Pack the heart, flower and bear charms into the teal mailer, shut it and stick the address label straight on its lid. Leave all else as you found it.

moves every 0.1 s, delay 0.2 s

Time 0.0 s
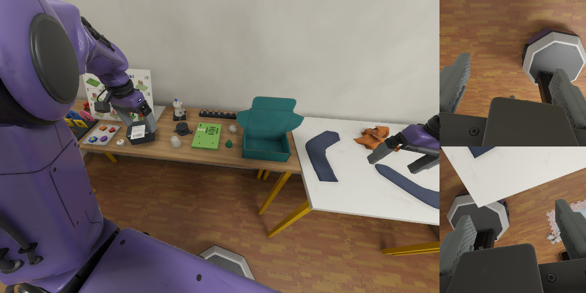C550 R626597304500600500594500467094e569518248 L428593345500600500594500467094e457510272 E518549

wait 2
L502504499498500500500
L506509497495501499500e494501506
L510517495491502498500e488501511
L515523493488503498500e482502516
L519529491485504497500e477503521
L523533488482505497500e472506526
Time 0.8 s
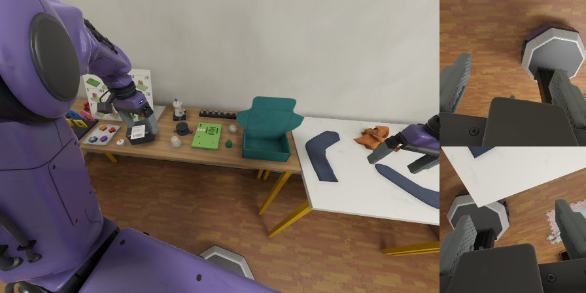C550 R626597304500600500594500467094e569518248 L430597344502600492594496466094e454511274 E518549

L526535486480505497500e467509530
L529535485478506497500e462513533
L531533485479507498500e457517535
L531529487480508498500e452522536
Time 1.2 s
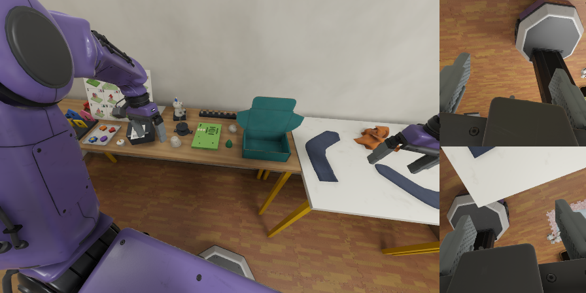C550 R626597304500600500594500467094e569518248 L438608340503596471592486462094e445513283 E518549

L530524490483508498500e448528535
L527519495487507498500e445534533
L523514502491505499500e442539530
L517508511496502499500e440545526
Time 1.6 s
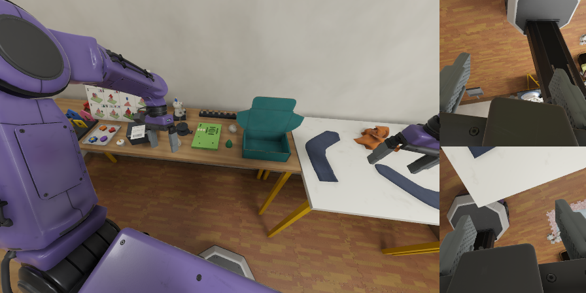C550 R626597304500600500594500467094e569518248 L447615336501589454588477459094e430521295 E518549

L508502520501498499500e438549520
L497497529506492499500e437554513
L484493536510486500500e438556505
L468491542513478501500e439558496
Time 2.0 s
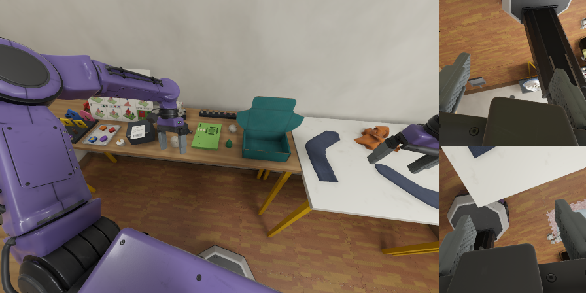C550 R626597304500600500594500467094e569518248 L452618339501586449587474458094e411535302 E518549

L451489545515471503500e441559487
L432489544516464504500e444558479
L413490540516458506500e448557472
L396492531514453507500e453555466
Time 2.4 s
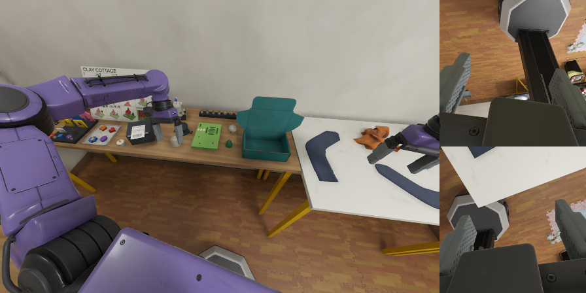C550 R626597304500600500594500467094e569518248 L440615354511593465596481480094e393554301 E518549

L383494519512450508500e458550459
L374497504510447509500e462545455
L370499488507447510500
L371501474505447510500
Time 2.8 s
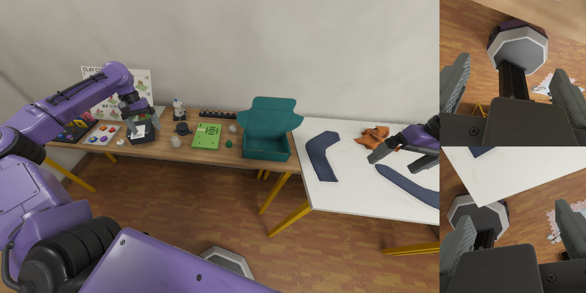C550 R627597304500600500594500467094e569518248 L411613363516597484597487522094e379570289 E518549

Re500500501 L377503461503450510500e480529453
L387504453501453510500e484523455
L399503447500457509500
L414501446499462508500
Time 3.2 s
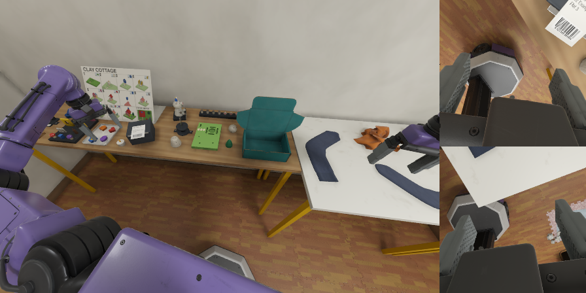C550 R627597304500600500594500467094e569518248 L371613356512599498570493571094e371580274 E518549

L430500450499469507500
L447500458499476506500
L464500469499483505500
L480500481499490503500
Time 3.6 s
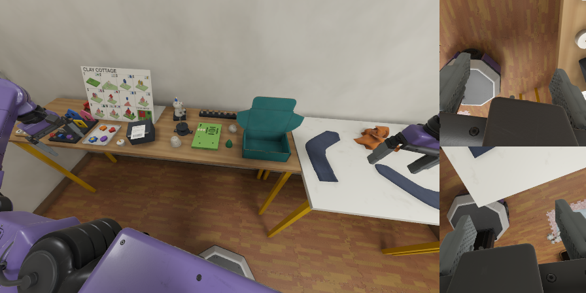C550 R627597304500600500594500467094e569518249 L343614340503600501536498593094e369585264 E518549

hold
hold
hold
L500500501500500500500
